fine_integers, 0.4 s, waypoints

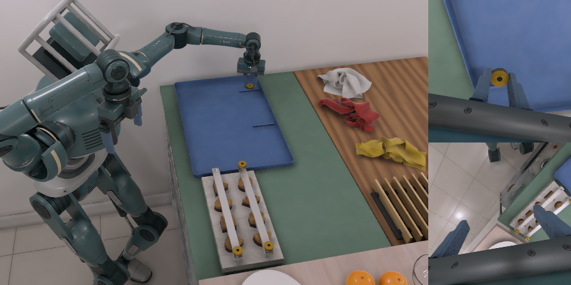R 325 -136 443, 0 0 -100, 0 100 0, 110. L 332 675 83, 0 -1 -100, -96 -29 0, 27. Base. Camera 940 -816 1239, -34 65 -68, 88 47 0
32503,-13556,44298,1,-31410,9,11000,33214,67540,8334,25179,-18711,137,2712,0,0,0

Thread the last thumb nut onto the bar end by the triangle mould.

32514,-13581,44293,1,-31413,-1,11000,35246,57013,12075,29287,-10983,60,1797,4,-4,0
